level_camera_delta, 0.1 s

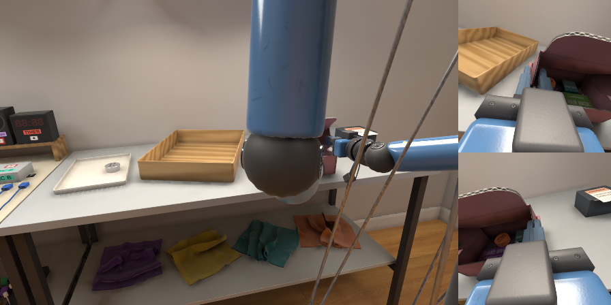R 323 269 843, -22 9 97, 98 2 22, 2. L 124 272 796, -24 9 97, 97 -1 24, 19. Base. Camera 1121, -1 34 94, 100 3 0

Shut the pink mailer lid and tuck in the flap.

R500500500501500500501 L497493456499497495537 B500500500
